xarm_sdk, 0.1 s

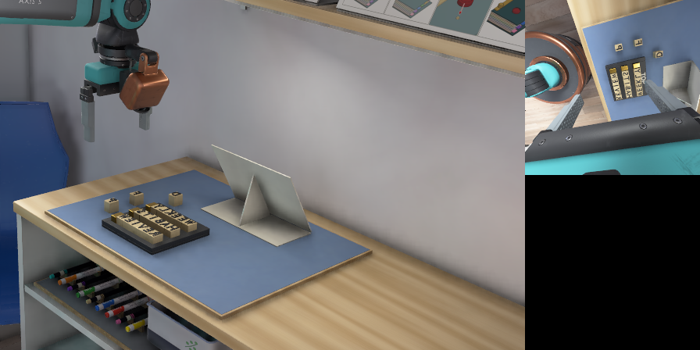R 546 -4 981, 0 0 -100, 100 -3 0, 110. Camera -392 -1174 1490, 70 61 -36, 68 -73 7
arm.set_servo_cartesian([546.3, -3.7, 981.3, -180.0, -0.1, 88.1])
arm.set_gripper_position(850)

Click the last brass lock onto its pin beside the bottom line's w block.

finish()
